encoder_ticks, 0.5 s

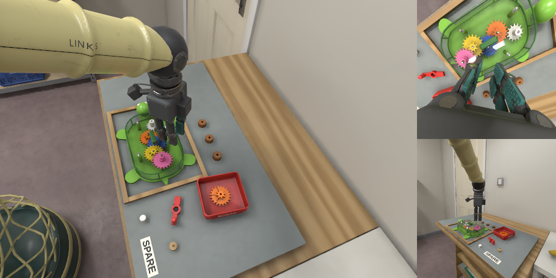R joints 145 16 19 94 -28 -58 75, 788 -204 106, 0 0 -100, 79 61 0, 26. Torso joints 462. Camera 667 -559 594, 32 49 -81, 88 -48 6
3694,2234,2267,3115,1726,1383,2902,26,462

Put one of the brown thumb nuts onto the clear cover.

3590,2340,2400,2999,1566,1277,2291,31,461
